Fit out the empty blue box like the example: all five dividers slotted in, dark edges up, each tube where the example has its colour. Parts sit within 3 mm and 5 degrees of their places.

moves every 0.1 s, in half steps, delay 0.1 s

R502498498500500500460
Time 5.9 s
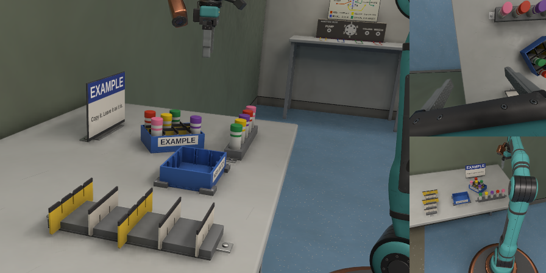C517 R505537571500600500491500400110

R501498494500502500460
R501498488500504500460
R497502466500510500460
R492506438500518500465
R486512405500526500500
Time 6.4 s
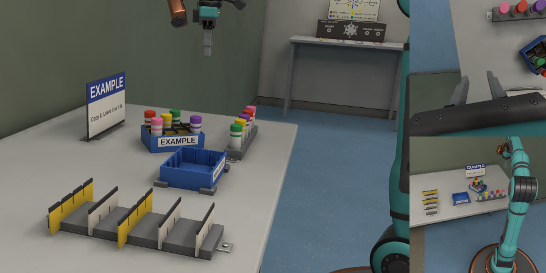C517 R504538567500600500487500401024

R484516379500534500500
R480518363500540500500
R480520355500544502500
R478520355501544502500
R480522352501544502500
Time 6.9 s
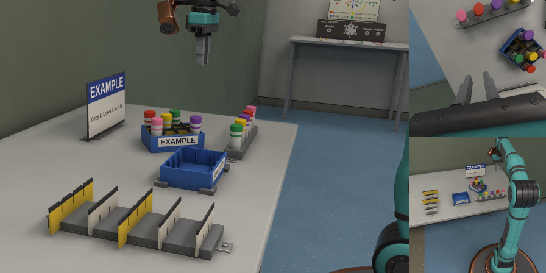C517 R500542542500600500462501408024

R480522352498544501500
R479522352498544501500
R478522352498544501500
R478520352498544501500
R478520352498544501500
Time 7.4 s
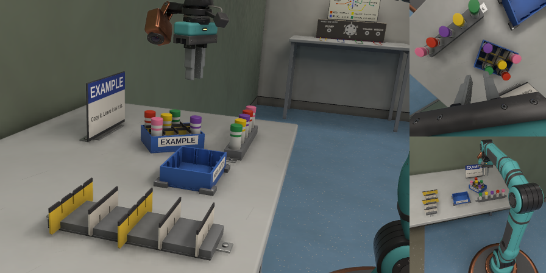C517 R496546516500600501438501421024

R479520353498544501500
R477522354499544501500
R479522353500544500500
R478522354498544499500
R479522353498544499500
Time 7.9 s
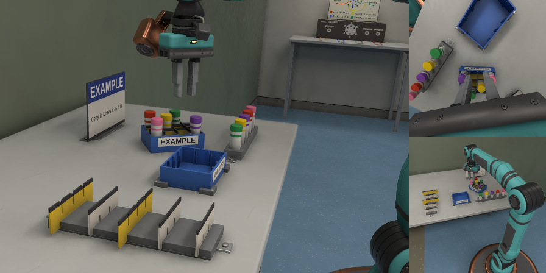C517 R491551484500600501416501446024

R479522353497544501500
R478522352499544502500
R478522354499544502500
R476520354499544502500
R477520354498546499500
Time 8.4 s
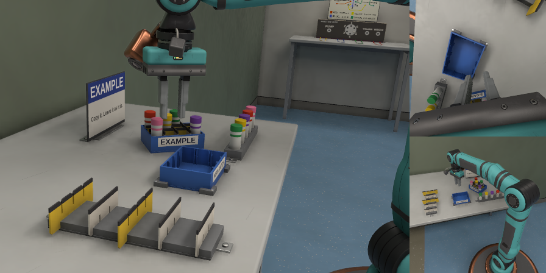C517 R487556455500600501404500474024

R477522354498546499500
R476522354498544500500
R477522353498544500500
R478522356498544500500
R478522355498544500500
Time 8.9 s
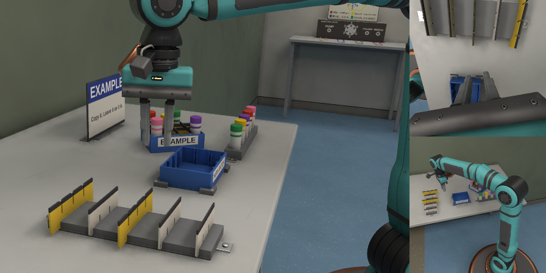C517 R482561426500600501400500504024

R481520369498540500500
R483518387498534500500
R489512419498524500500
R494506450498516500500
R498502476
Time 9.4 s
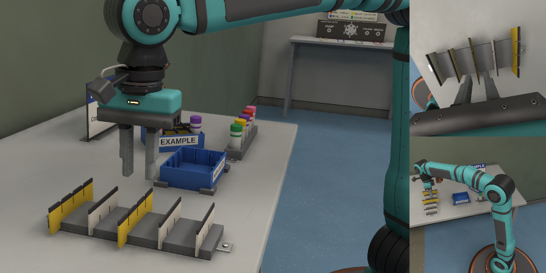C517 R479564405500600500403500526024

R500500492
hold
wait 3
R502496501
R503494503
hold
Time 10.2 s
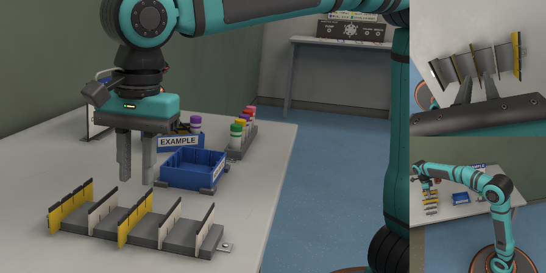C517 R478565404500600500404500527024

hold
hold
R502496501
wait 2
R504498499
R503502497
R504508493
R504516493500498500500
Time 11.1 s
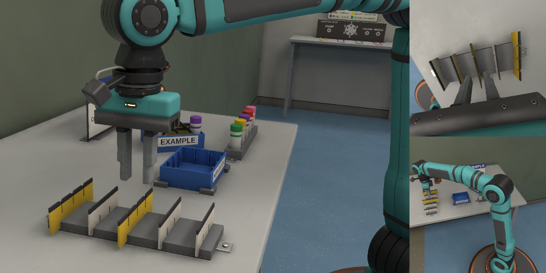C517 R479565404500600500404500527024

R505530495
R504544499
R502550501
R501550502
R502538501
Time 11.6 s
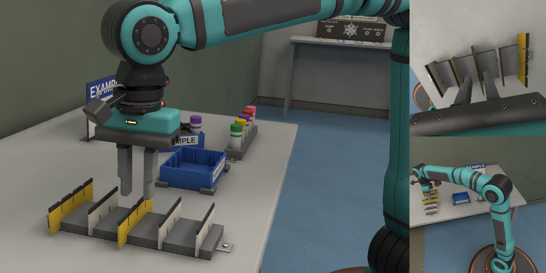C517 R479571403500600500404500527024

R502526501
R502512501
hold
hold
R501498502501500502476
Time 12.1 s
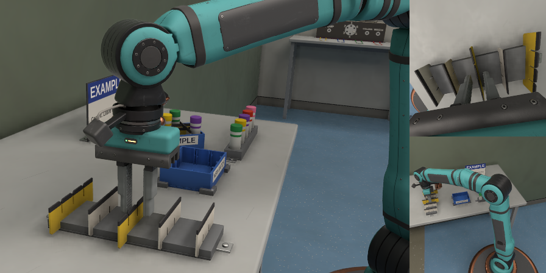C517 R479577403500600500404500527024

hold
hold
R502498501
R502496501
R502488501
R502474501
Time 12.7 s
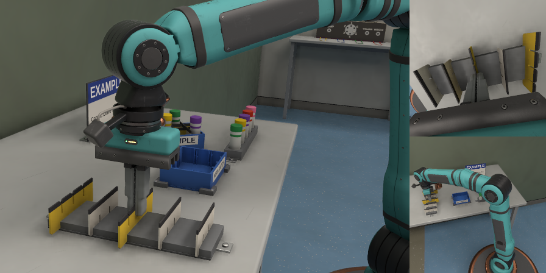C517 R479577403500600500404500527001

R503446503
R504424507
R513422523
R520438544502500499500
R535462575504500499500
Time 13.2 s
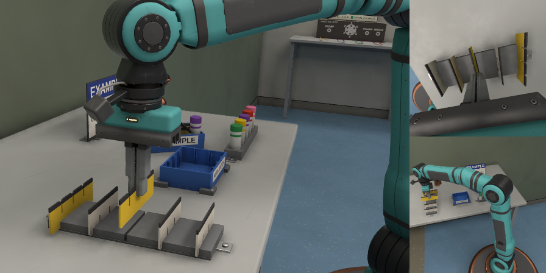C517 R480566404500600500404500527001

R547482603506500498500
R556492624506500498500
R562496635506500498500
R564496638508500498500
R563498639508500498500
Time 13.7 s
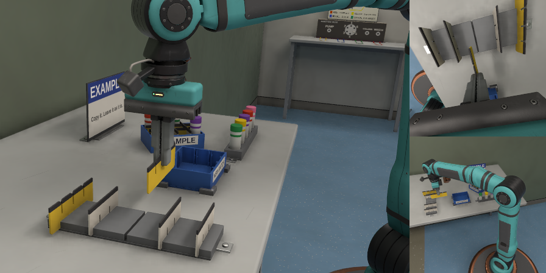C517 R488563422501600503404500527001

R563498639508500498500
R561498636508500498500
R557500623508500498500
R547504602
R533506569
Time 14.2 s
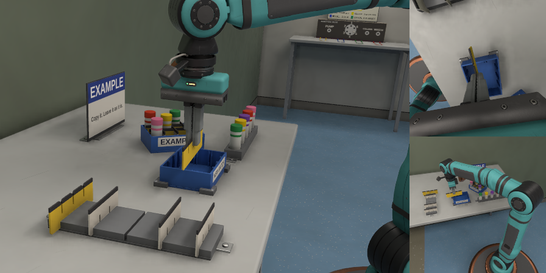C517 R499563449502600507404500527001

R519506541504500499500
hold
hold
R502500502
hold
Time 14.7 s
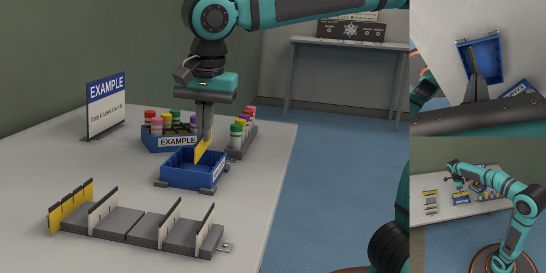C517 R503565458502600510404500527001

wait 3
R502498500
hold
hold
R502504498
R504510497
R504516497
R502520500
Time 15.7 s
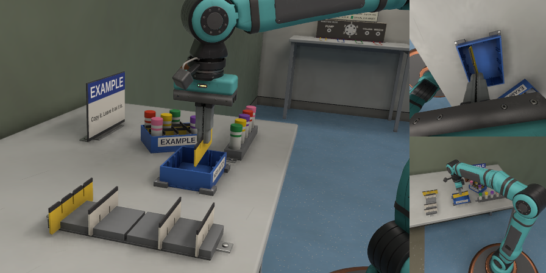C517 R504566458502599510404500527001

R502518500498502500500
R500514498
R502512498494500501500
R502512498492500502500
R502518502488500502500
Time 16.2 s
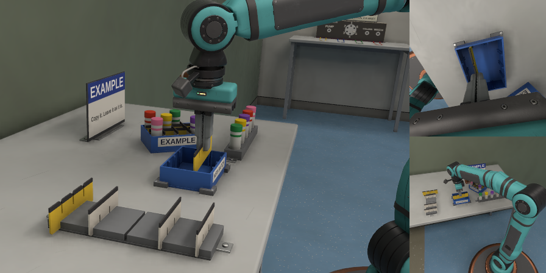C517 R503570457502600507404500527001

R503524503487500505500
R503532503488500503500
R503534503490500502500
R502530501
R502524501
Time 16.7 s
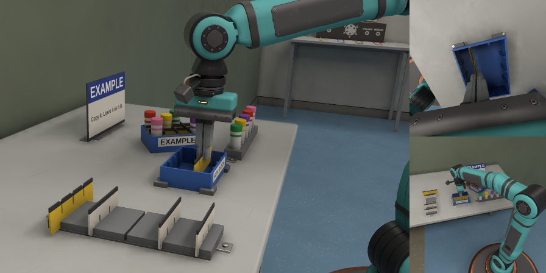C517 R504575458501600501404500527001

R502514501
hold
hold
hold
R502504501500500500523
hold
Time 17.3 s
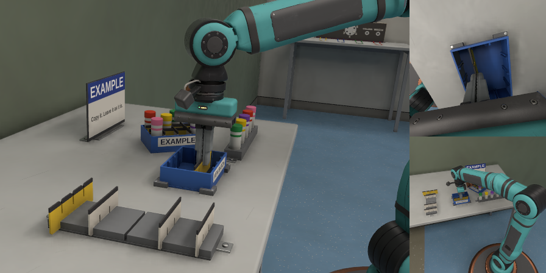C517 R504577458500600500404500527001

hold
hold
R502492499
R502484499
R500468500
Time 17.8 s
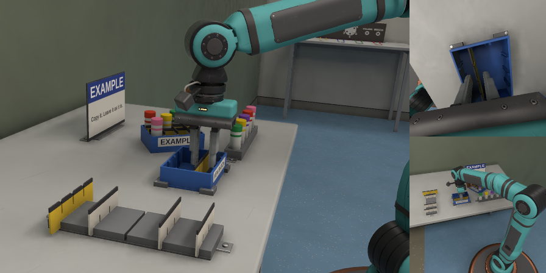C517 R504577458500600500404500527024

R499452498
R489450489
R474462474
R452478453
R429490433
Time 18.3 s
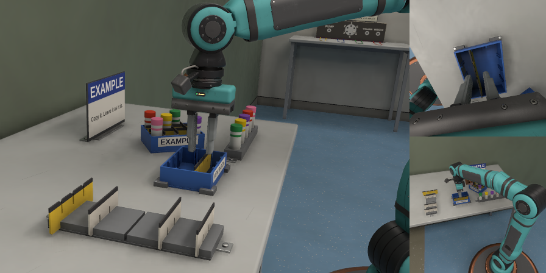C517 R501570456500600500404500527024

R412496417
R403498406
R400500401
R400498401
R398498402
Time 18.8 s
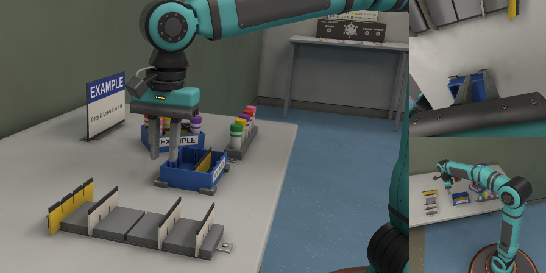C517 R482569437501600500404500527024

R398498401
R398498401
R399498403
R407500411
R421502424
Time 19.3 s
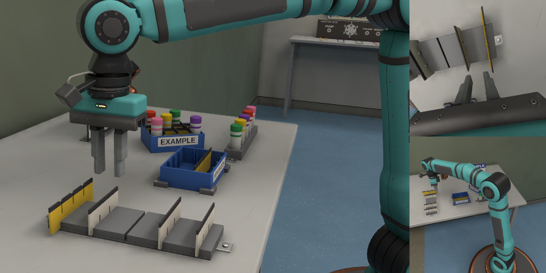C517 R461569418501600501404500527024

R443502443
R466502466
R483500482
hold
hold
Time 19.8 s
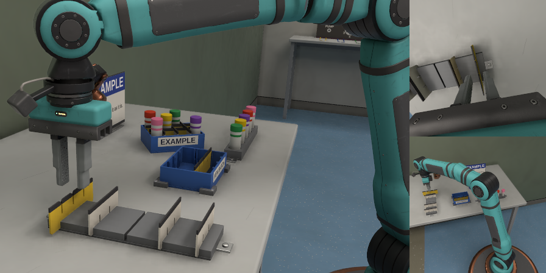C517 R453570410500600500404500527024

hold
hold
R503506503
R501514504
R501526504
R501532502
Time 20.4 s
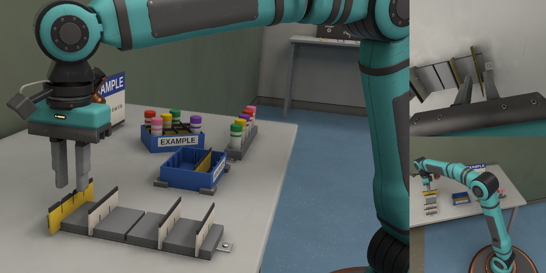C517 R453572410500600500404500527024

R502530501
R502522501
R502512501
hold
hold
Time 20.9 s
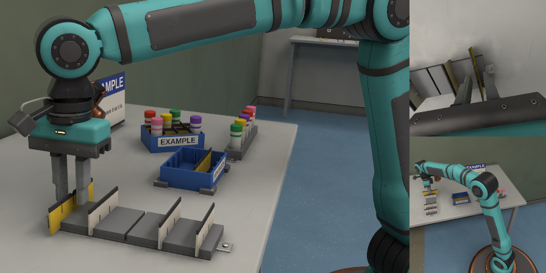C517 R453577410500600500404500527024

R502496501500500500476
hold
hold
hold
hold
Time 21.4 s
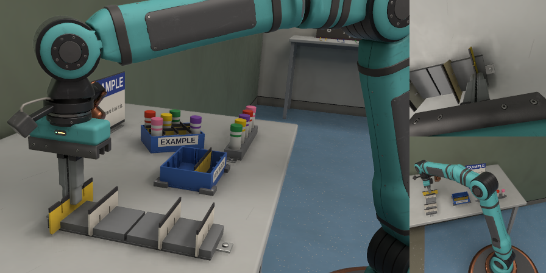C517 R453577410500600500404500527001

R502488501
R502476501
R503450503
R504426505
R513420515
R525428528
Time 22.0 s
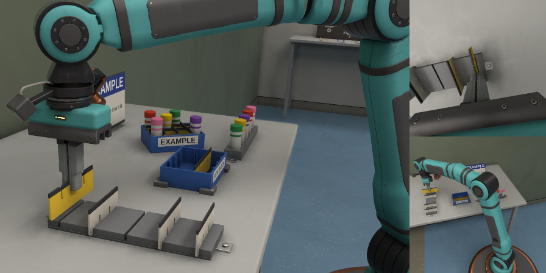C517 R453570410500600500404500527001

R546452554502500499500
R565472575504500499500
R582486594506500498500
R590494604506500498500
R593496608506500498500
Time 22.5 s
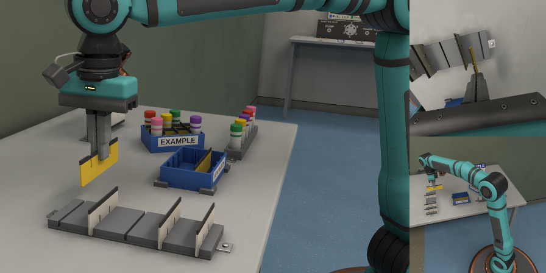C517 R463562422501600502404500527001

R595498610506500498500
R594498610508500498500
R595498610508500498500
R594498609508500498500
R592498606506500499500
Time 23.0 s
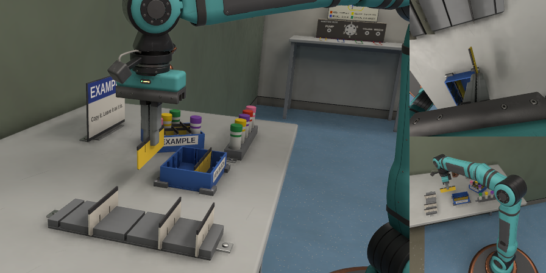C517 R482562443502600506404500527001

R580504593506500499500
R566510576
R544514550504500499500
R527512529
hold
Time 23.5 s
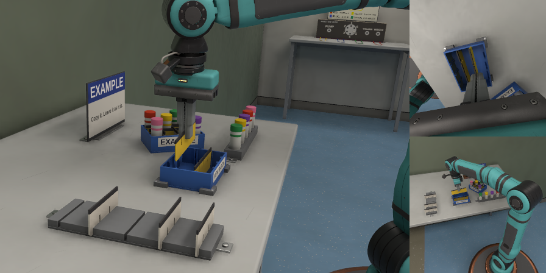C517 R495564460502600509404500527001

hold
R502500502
hold
hold
R502502498
R502506498
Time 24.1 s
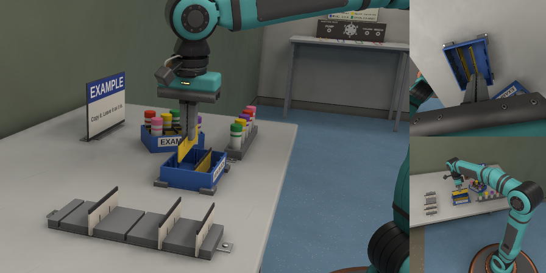C517 R496565460503600509404500527001

R502514498
R502518498
R502518498
R501516496498500500500
R502514498494500501500
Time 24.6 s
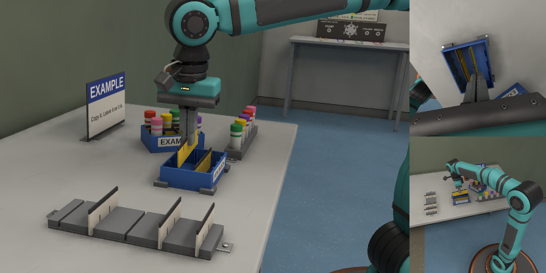C517 R496568460503600509404500527001

R502514500492500502500
R502518502489500504500
R502524502487500505500
R503530503489500505500
R503534503490500502500
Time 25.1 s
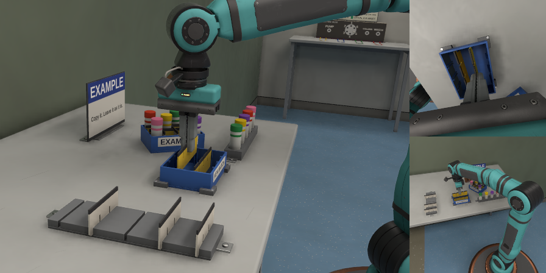C517 R496572460501600503404500527001

R502530501
R502522501
R502514501
R502506501
hold
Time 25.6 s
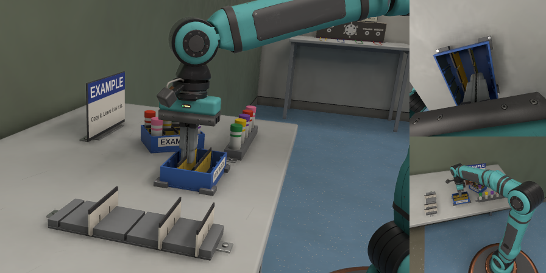C517 R496577460500600500404500527001

hold
R502502501500500500523
hold
hold
hold
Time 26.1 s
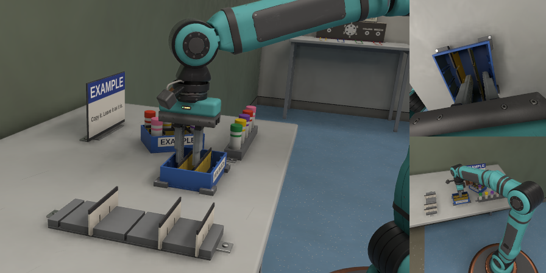C517 R496578460500600500404500527024

R502490499
R502480499
R502464499
R501450498
R504450484
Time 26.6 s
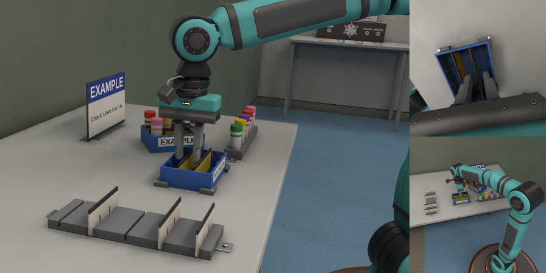C517 R496574460500600500404500527024

R506464461
R511480426
R515492392
R519496366
R522498353
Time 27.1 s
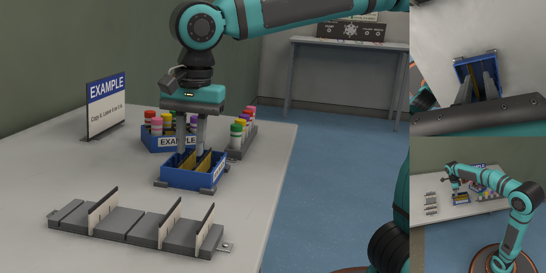C517 R497569448500600500404500527024

R522498347
R522498345
R524500344
R524498344
R523500355
